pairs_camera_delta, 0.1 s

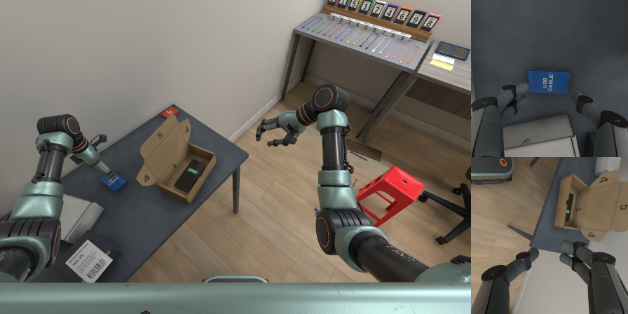R 102 -60 685, -59 36 72, -78 -48 -41, 32, tips 0 -25 145, 12 24 146, -12 23 147. L -492 52 764, 1 57 82, 84 44 -32, 65, tips 0 41 146, 12 -40 147, -12 -40 147. Base. Head 0 55. Camera 1523, 0 -57 -82

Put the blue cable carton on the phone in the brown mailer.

R: position x=+0 y=+0 z=+0 rotation rx=+0.1 ry=+0.0 rz=+0.0 thumb thumb_x=+0 thumb_y=+0 thumb_z=+0 index index_x=+0 index_y=+0 index_z=+0 middle middle_x=+0 middle_y=+0 middle_z=+0 | L: position x=+0 y=+10 z=+13 rotation rx=-0.1 ry=+0.0 rz=+0.0 grip=+42 thumb thumb_x=+0 thumb_y=+22 thumb_z=+0 index index_x=+0 index_y=-23 index_z=+0 middle middle_x=+0 middle_y=-23 middle_z=+0 | base forward=+0 left=+0 turn_left=+0.0 | head pan=+0.1 tilt=+0.0
